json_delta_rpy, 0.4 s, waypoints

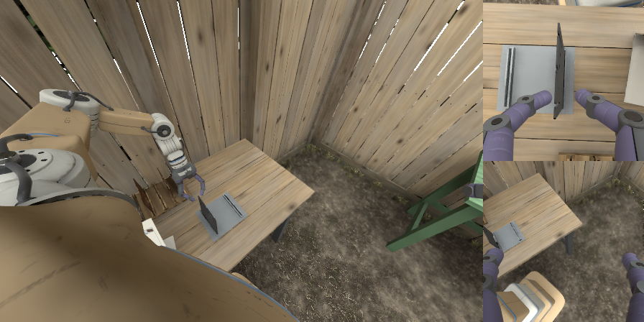R 363 -169 614, 49 47 -73, 62 -78 -8, 126, tips 0 -74 146, 0 74 147. L 261 409 193, -10 -45 -89, -98 19 2, 24, tips 0 21 146, 0 -20 146. Base. Head 36 46. Camera 79 49 771, 56 41 -72, 59 -81 0

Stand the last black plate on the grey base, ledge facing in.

{"right": {"position": {"x": -0.1, "y": 0.2, "z": 0.1}, "rotation": {"roll": 0.0, "pitch": -0.1, "yaw": 0.0}}, "left": {"position": {"x": 11.0, "y": 105.6, "z": 13.9}, "rotation": {"roll": 24.9, "pitch": -5.6, "yaw": -2.4}, "grip": 0.20, "thumb": {"thumb_x": 0.0, "thumb_y": 0.1, "thumb_z": 0.1}, "index": {"index_x": 0.0, "index_y": -0.1, "index_z": -0.1}}, "base": {"forward": 0.1, "left": 0.0, "turn_left": 0.0}}
